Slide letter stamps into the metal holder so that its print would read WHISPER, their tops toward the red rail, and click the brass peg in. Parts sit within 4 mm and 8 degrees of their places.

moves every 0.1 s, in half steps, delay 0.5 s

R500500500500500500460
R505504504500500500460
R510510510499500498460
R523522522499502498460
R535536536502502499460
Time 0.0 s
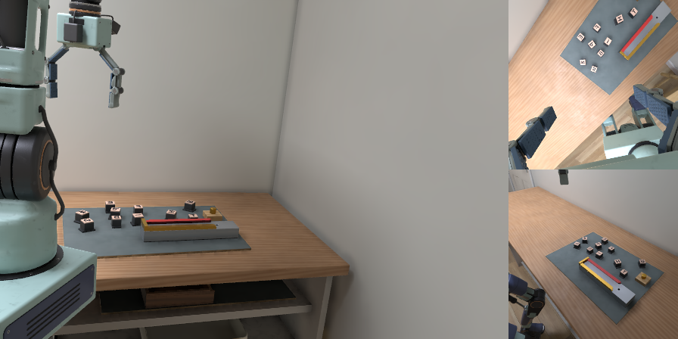C515 R408546515499600500597501477138e416464428

R550550550500502500460
R560558561500502500460
R567566569500502500460
R568566568502504499471
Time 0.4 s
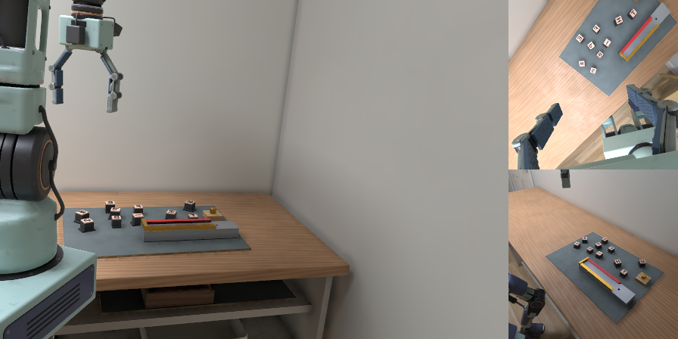C515 R409547516500600500597500477114e416464429

R568566568
R569566569502502499500
R569566569502504499500
R568566568
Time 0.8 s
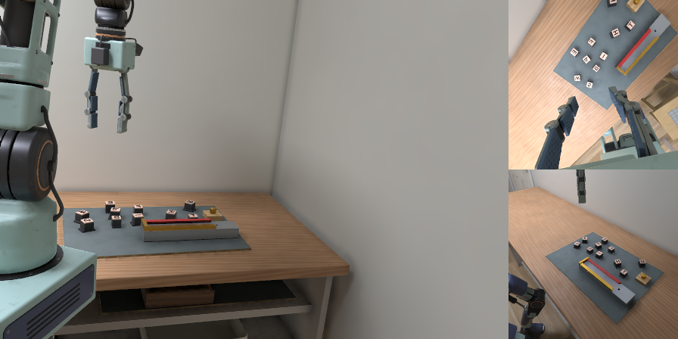C515 R421558528500600499597500475056e417467441

R568566568502502499500
R569568569502502499500
R567566569503504501500
R567564569
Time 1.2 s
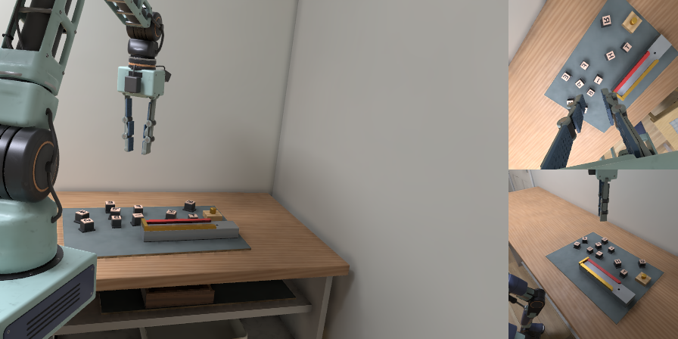C515 R436573543500600499596500473034e421475459

R561558563502502499500
R552552554502502499500
R535538540504502498500
R523524526
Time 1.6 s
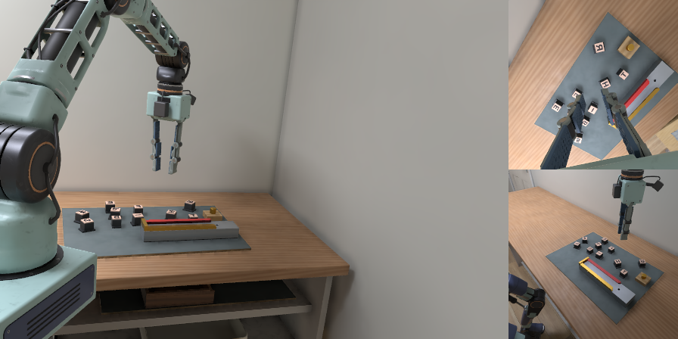C515 R450587558500600499596500471034e428488476

R512510514
hold
R499500503
hold
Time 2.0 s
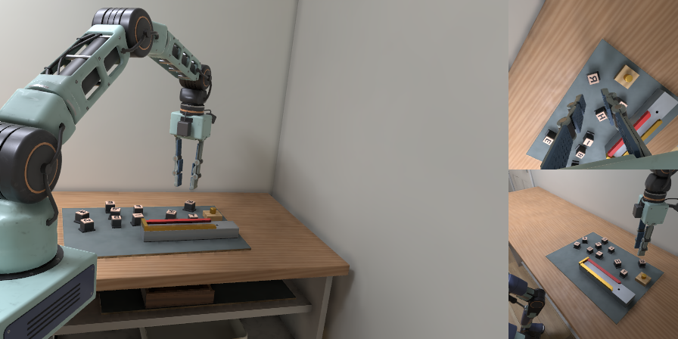C515 R463600570499600499595500469034e436506489

hold
R500504500
R499510503
R499520503
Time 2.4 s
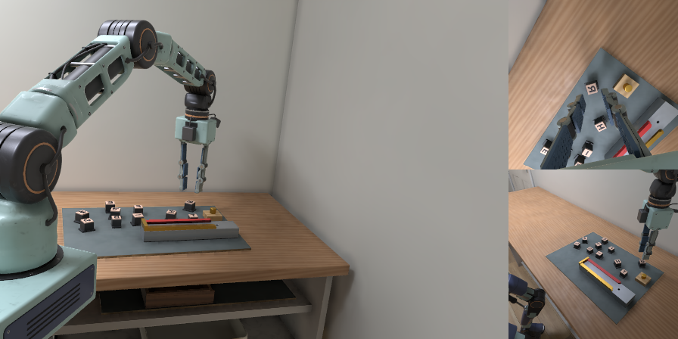C515 R465602573500600500595500469034e438511492

R499530503
R498536501
R500540500
R500532500
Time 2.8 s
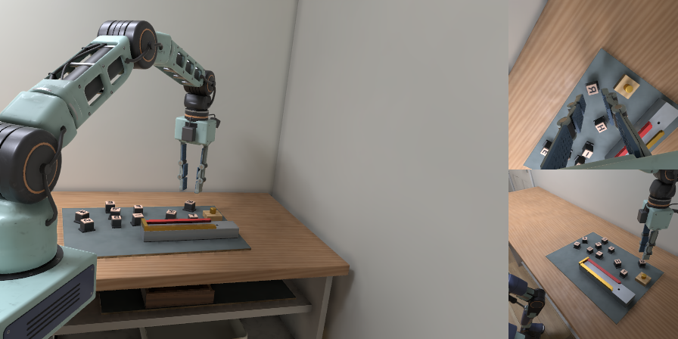C515 R465602573500600500595500469034e438511492

R500522500
R500512500
hold
hold
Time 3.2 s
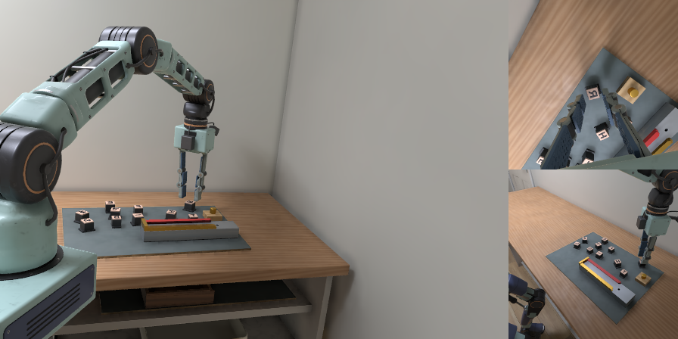C515 R465609573500600500595500469034e438514493

R500500500500500500478
hold
hold
hold
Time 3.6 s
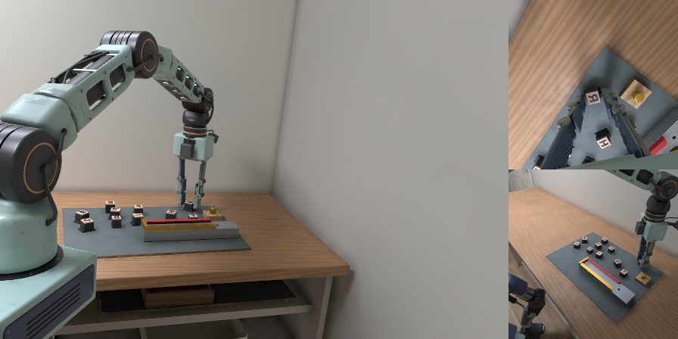C515 R465613573500600500595500469034e439516494

hold
hold
hold
R500492500
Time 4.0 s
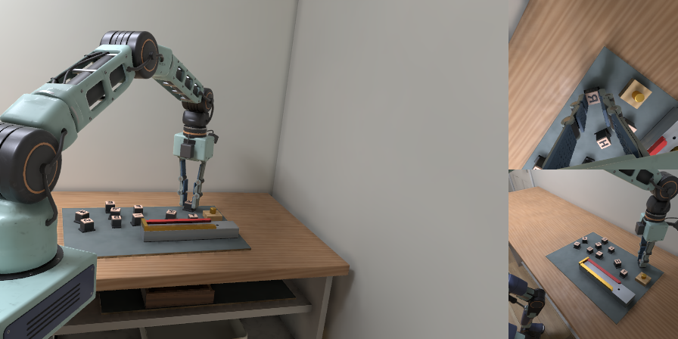C515 R465613573500600500595500469024e439516494

R500482500
R501464497500498500500
R503448496500492500500
R508438489500480500500
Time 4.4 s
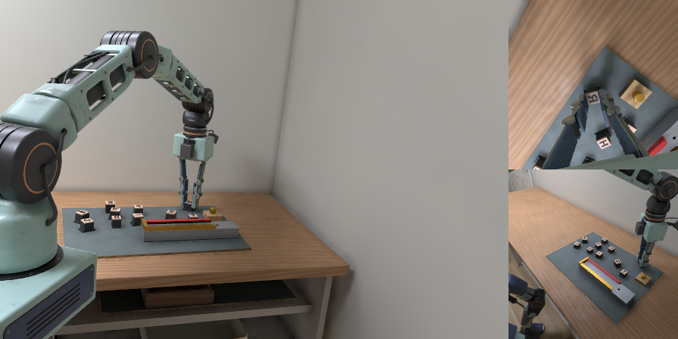C515 R465613573500600500595500469023e439516494

R515444478498464501500
R525462466498444501500
R531480456498426501500
R534492450498416501500
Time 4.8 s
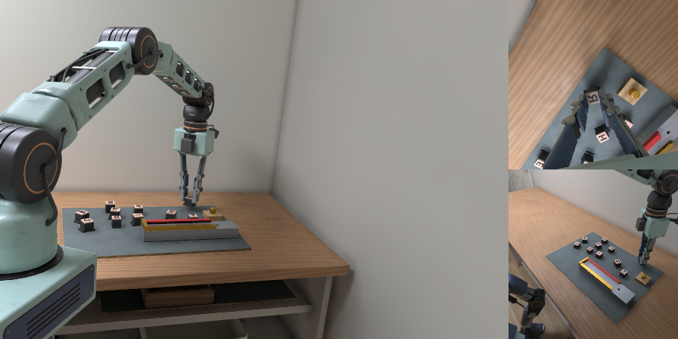C515 R465608573500600500595500470023e438514493

R534498450498414501500
R533500448497410499500
R535500447500410500500
R535500447498410501500
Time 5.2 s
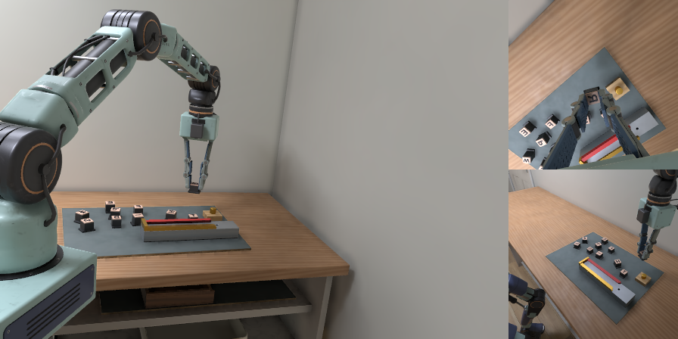C515 R469598568500600500600500503023e441506488

R537500446498408501500
R536500449498408501500
R535502447498410501500
R532508451500414500500
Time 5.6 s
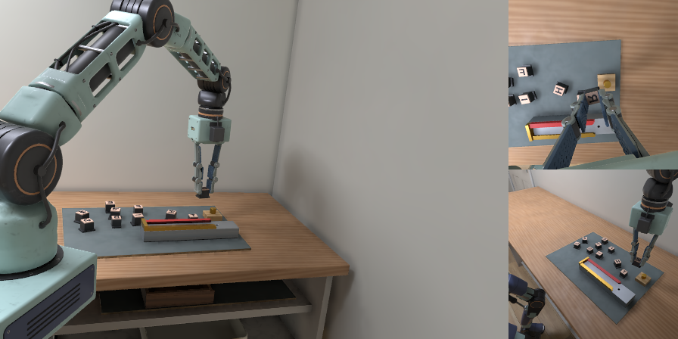C515 R476597557500600500578500563023e447498480

R529516457500424500500
R523524467498440501500
R516530475498458501500
R510528485500474500500
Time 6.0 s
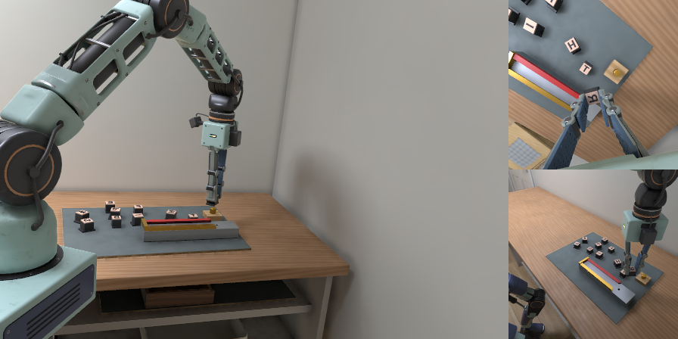C515 R484597545500600500521500598023e454493471

R503518494
R500508500500498500500
R500504500
hold
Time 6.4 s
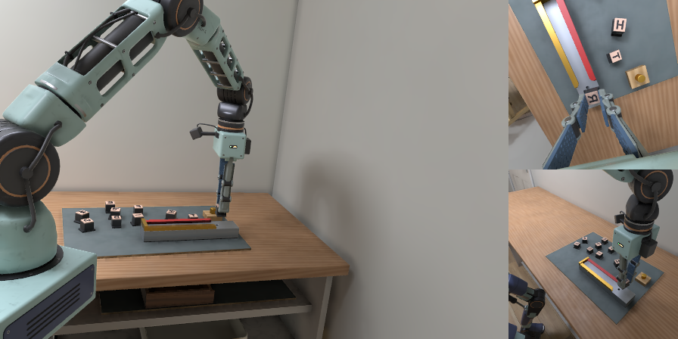C515 R489600538500600500474500597023e461491464

hold
R500500500
R500506500
R497510499
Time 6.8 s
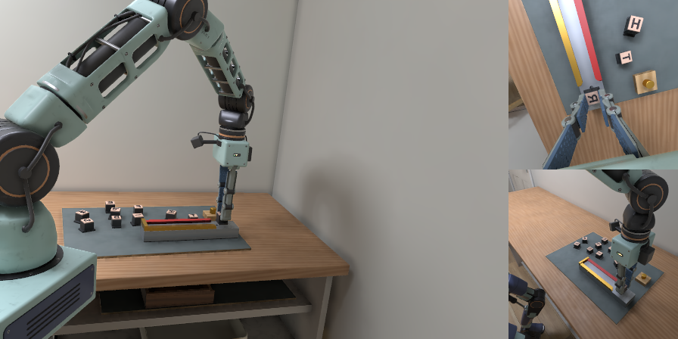C515 R491605536500600500463500593023e463492464

R492508498
R486504494
R474504489
R463504486
R448502480
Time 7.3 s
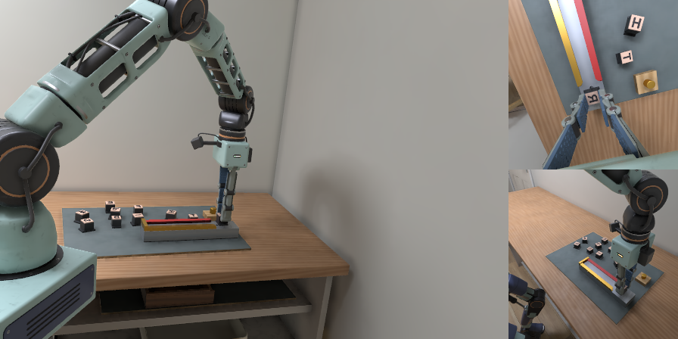C515 R491606536500600500463500593023e463493464

R439500476
R433502473
R431502473
R428502473
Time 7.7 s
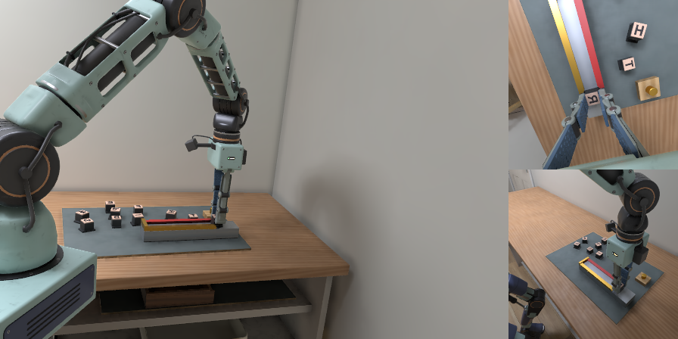C515 R486607534500600500463500593023e462491463

R430502472500498500500
R430504472
R434502474
R446504479
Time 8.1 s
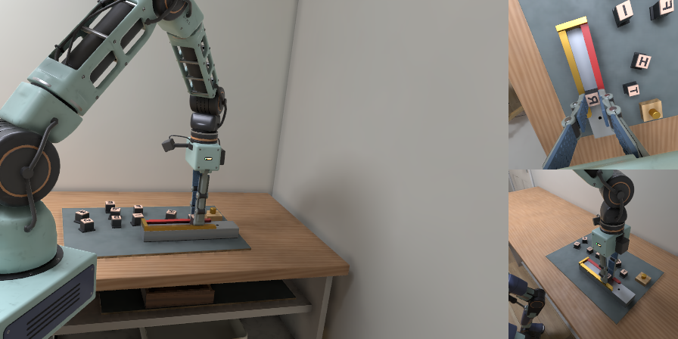C515 R473607528500600500463500593023e456485460

R457502484
R471502488
R481502494
R494502497
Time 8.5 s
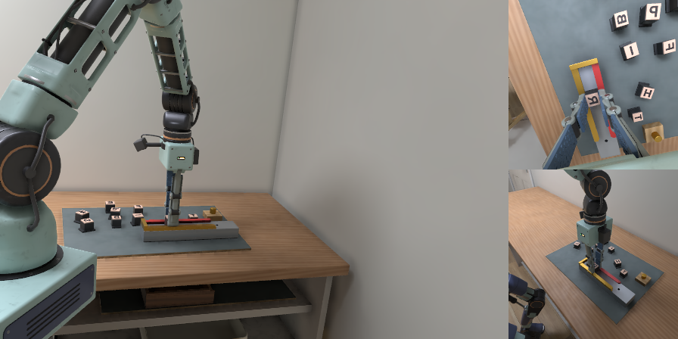C515 R459607523501600501463500593022e449480457

hold
hold
R500502500500500500512
hold
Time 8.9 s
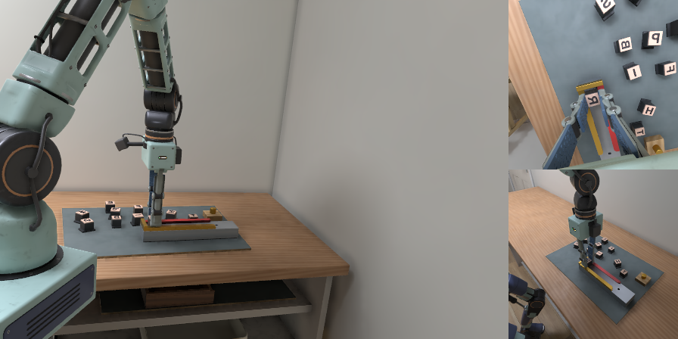C515 R450607519501600500463500593022e444477455

hold
R503502501
R503500501
R503496501
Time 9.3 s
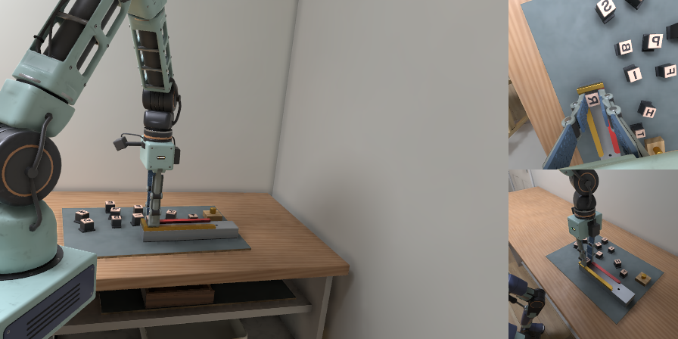C515 R450607519500600500463500593023e444477455

R503488501
R501474502
R497464504
R489464513
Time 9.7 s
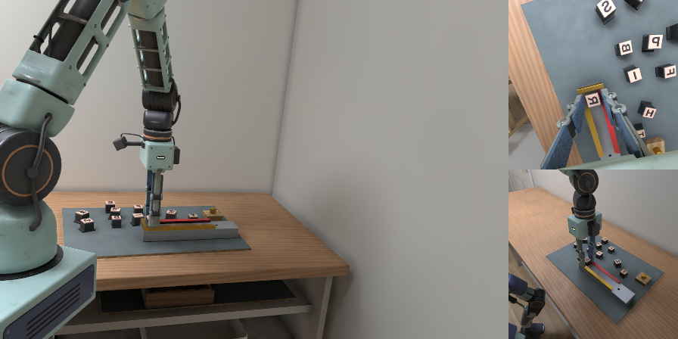C515 R450607519500600500462500593034e444477455

R478470526500502500500
R460482544
R447492558
R435498569
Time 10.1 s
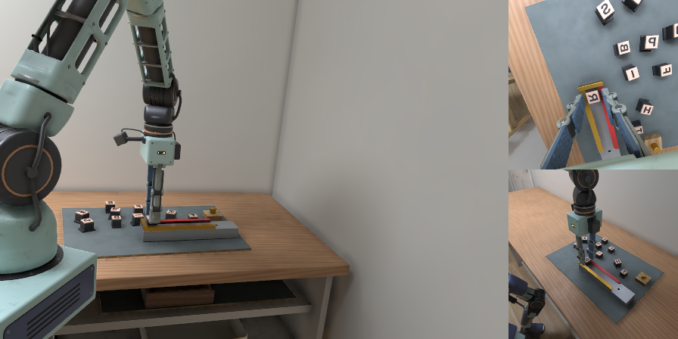C515 R450604519500600500463500593035e443476454

R429502575500502500500
R428504577
R430506576
R433516570
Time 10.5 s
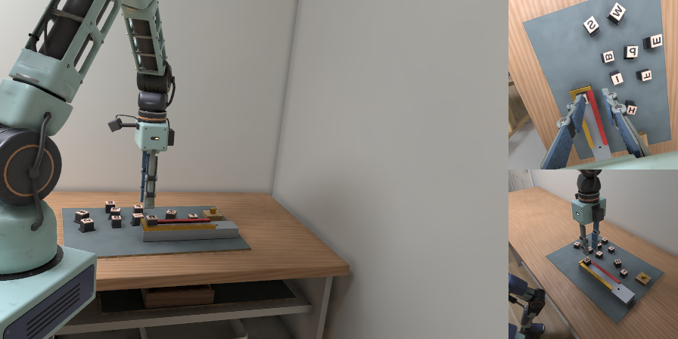C515 R443598526500600500463500593035e441475454

R442526561502502499500
R457534546
R473536530
R488528516
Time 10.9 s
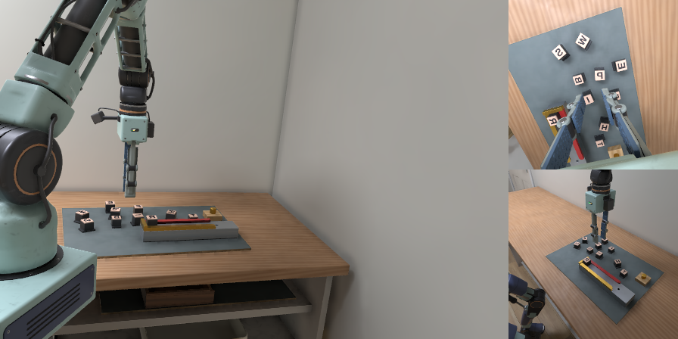C515 R428598542500600500464500593035e437482466

R496518505
hold
hold
hold
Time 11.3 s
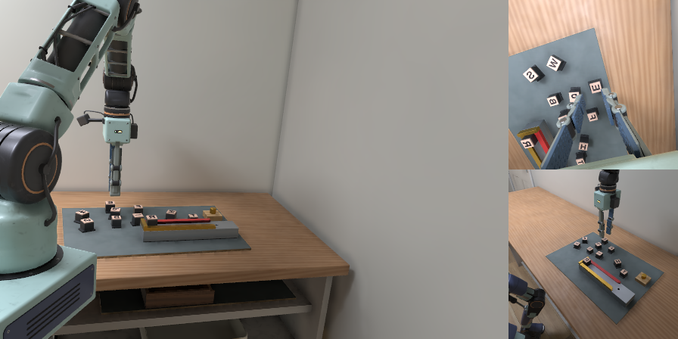C515 R417604554501600499465501594035e432490478

hold
R499506498
R499512498
R501520497
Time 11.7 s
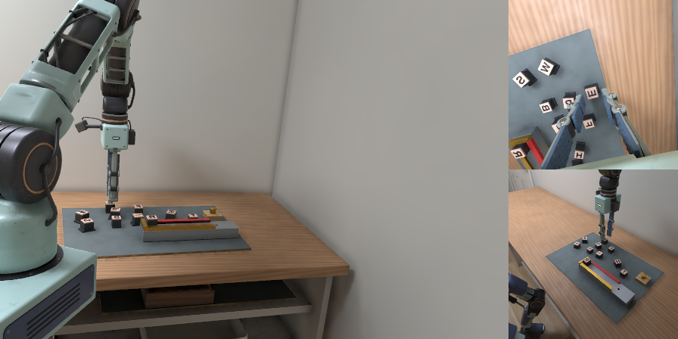C515 R416608555500600500465500594035e432493481

R501524497
R500522500500498500500
R498516501
hold
hold
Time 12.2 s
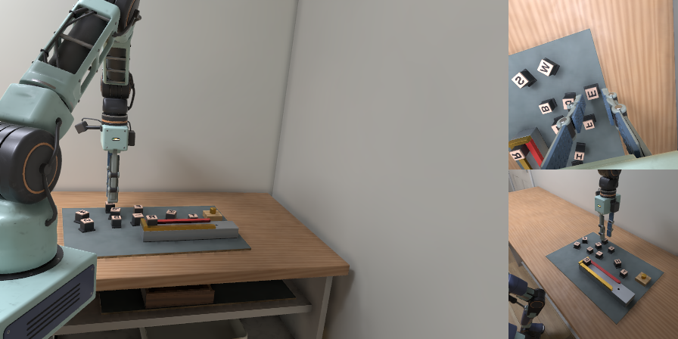C515 R416609555500600500465500594035e432493481

hold
R500500500500500500478
hold
hold
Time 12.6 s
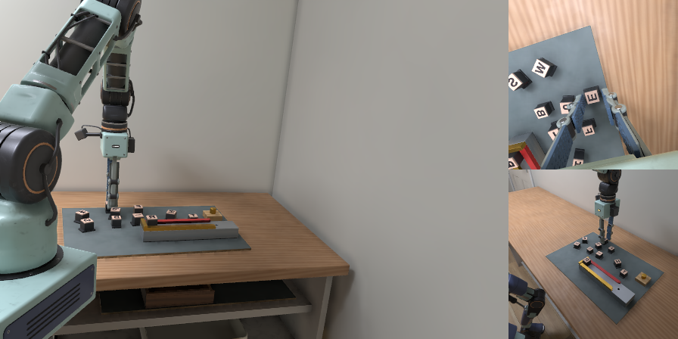C515 R416613555500600500464500593035e432495482

hold
hold
hold
hold
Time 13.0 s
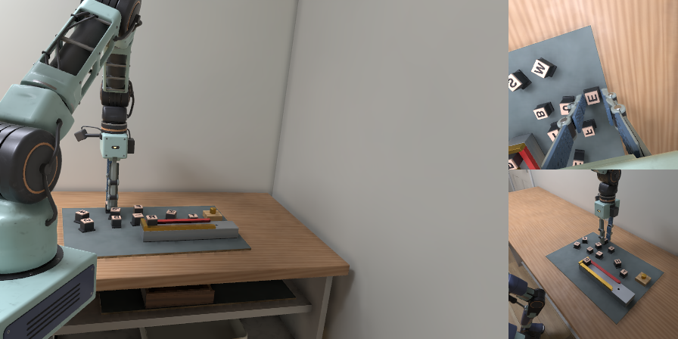C515 R416613554500600500464500593033e432495482

hold
R500494500
R500484500
R504466500
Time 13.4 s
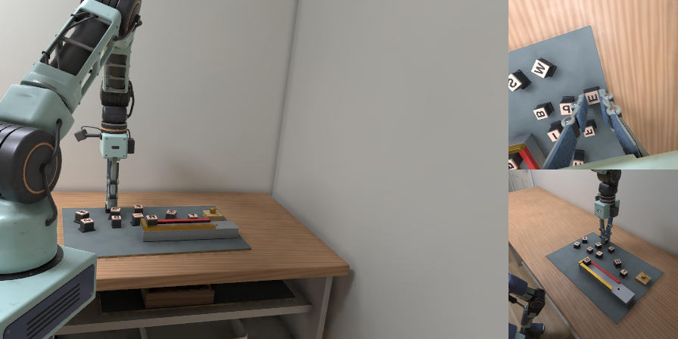C515 R416613554500600500464500593023e432495482

R511448499
R528440494
R553444485498500501500
R581460477
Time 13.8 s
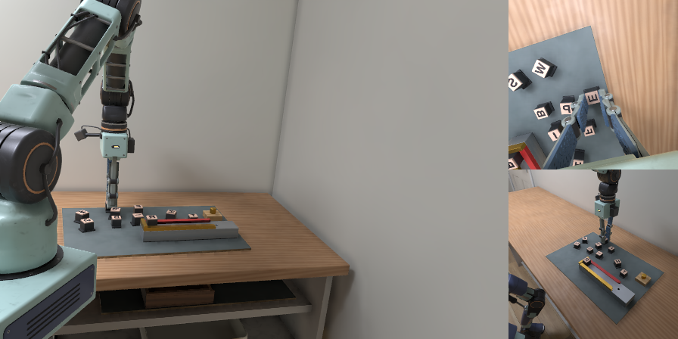C515 R416613554500600500464500593023e432495482

R604478474
R622492469
R629498465
R630500466500498500500
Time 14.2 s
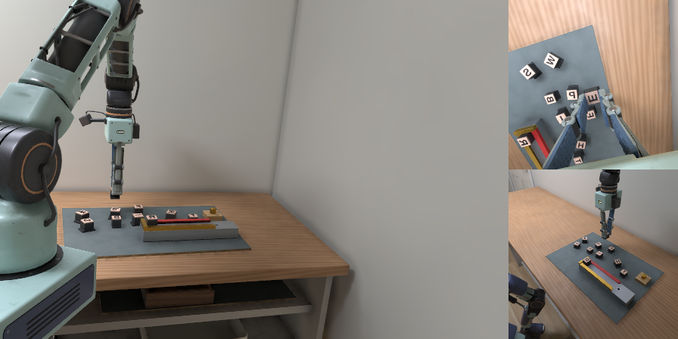C515 R420602554501600501464500593023e433491478

R631500466
R630502466
R628502467499500498500
R612508471
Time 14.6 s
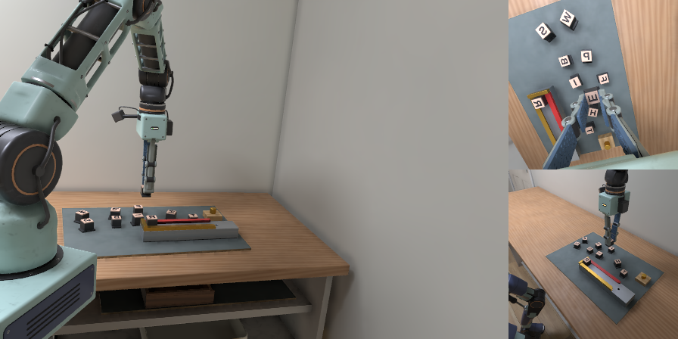C515 R443597548500600500464500593023e442487471

R591516476499498498500
R564524484
R536528492
R516526496
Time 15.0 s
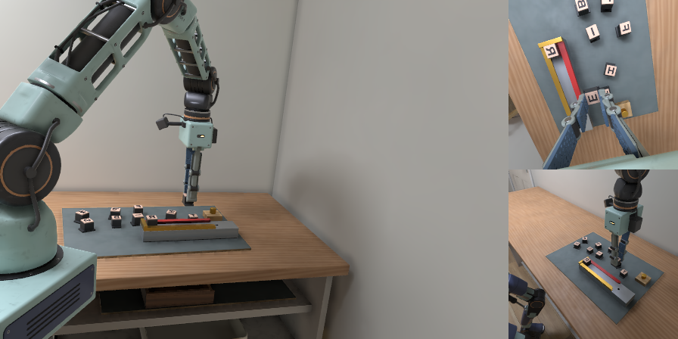C515 R472597541499600500463499593023e453487464

R504518498
R500510500
hold
hold
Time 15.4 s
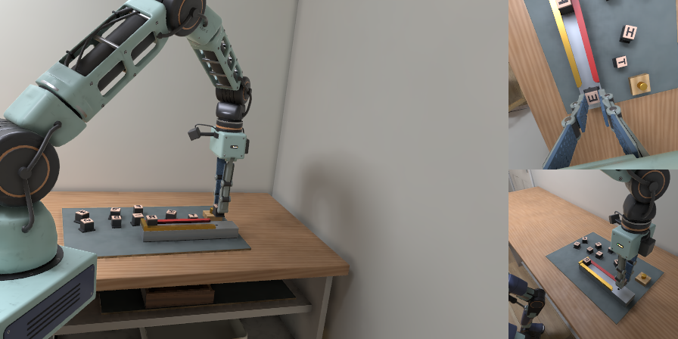C515 R488600536499600500462500593023e462491463

R500500500
hold
R499504498
R499510498
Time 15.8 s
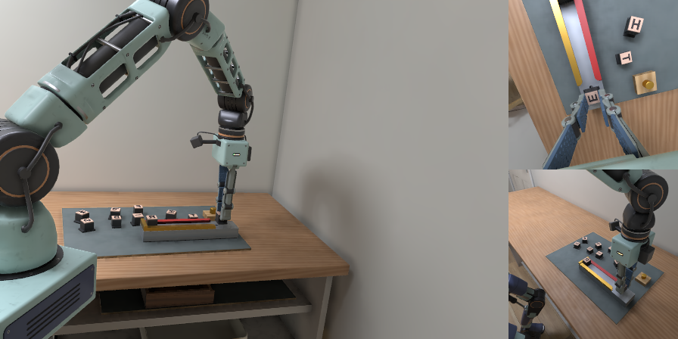C515 R490605536500600500463500593023e464493463

R496512497
R491508496
R483504493
R474504489
R462502484
R450504479
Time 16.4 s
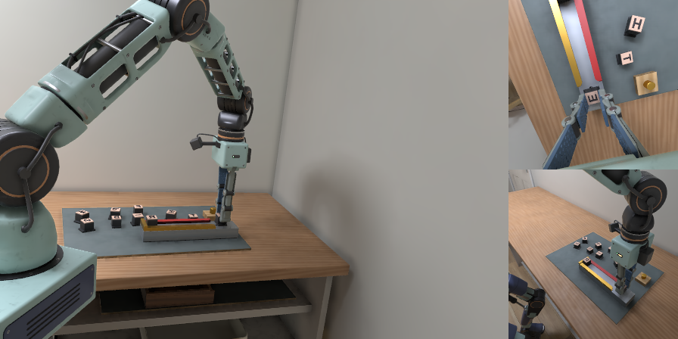C515 R490606536500600500463500593023e464493464

R442504477
R437502475
R437502475
R438502477
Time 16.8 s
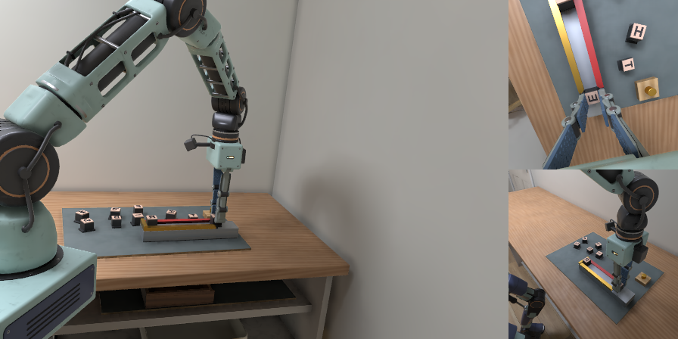C515 R486606534500600500463500593023e462491463

R438502474
R442502477
R448502480
R457502484
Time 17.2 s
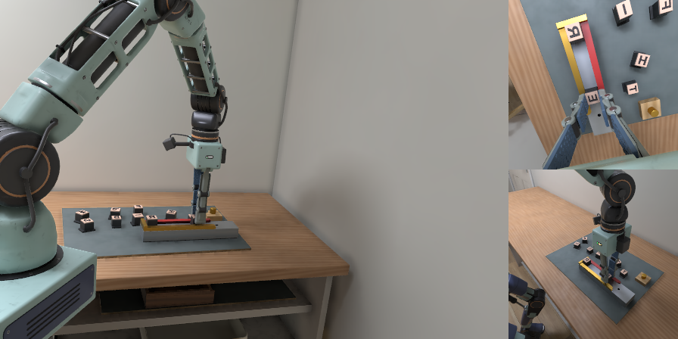C515 R474606529501600500463500593023e457485460

R468502488
R480502493
R488502495
hold
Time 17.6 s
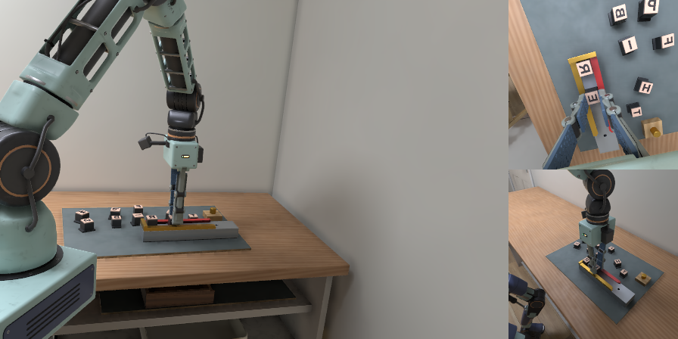C515 R463606524501600500463500593023e451481457

hold
R500500500500500500500
hold
hold
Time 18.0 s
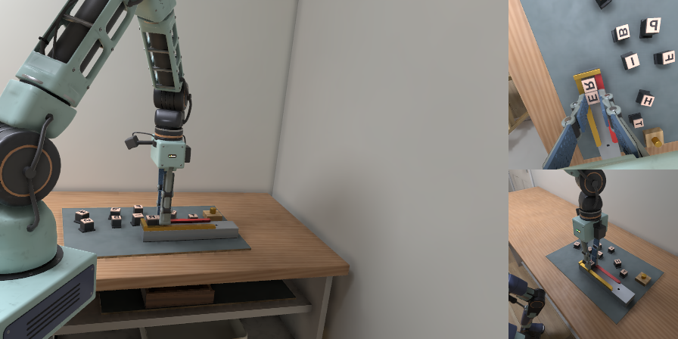C515 R455606521500600500463500593023e447478456

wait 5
R500500500500500500512
hold
R497500499
hold
hold
R501494502499500503500
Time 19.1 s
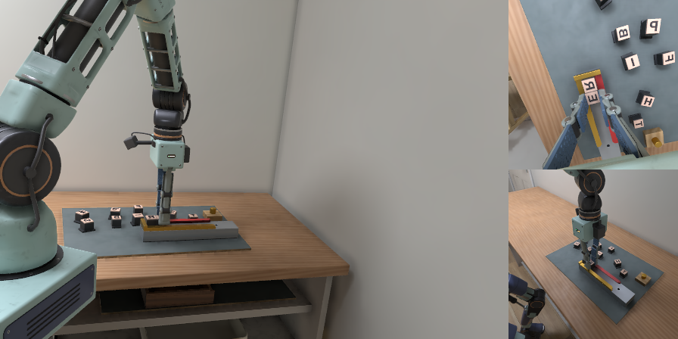C515 R455606521501600500463500593023e447478456

R501486502
R500476500500500500500
R498468501502504499500
R491468505500516500500
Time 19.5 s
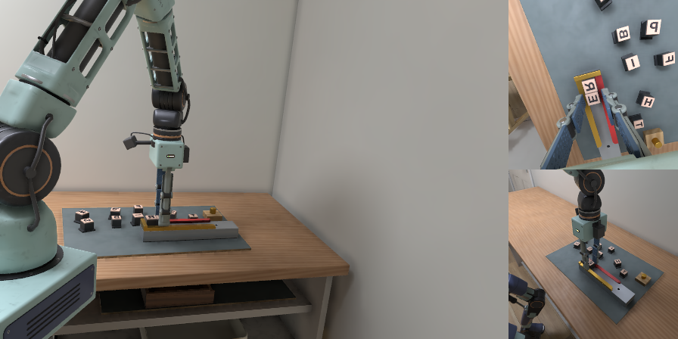C515 R455606521501600500463500593035e447478455

R483474514500530500500
R468484522500548500500
R457492530500564500500
R447498537500580500500
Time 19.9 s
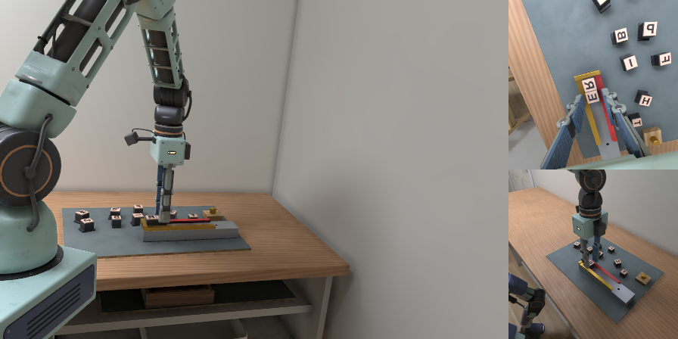C515 R455604521500600500463500593035e446477454

R441502539500586500500
R439500539500590500500
R440500541502592499500
R440502541502594499500
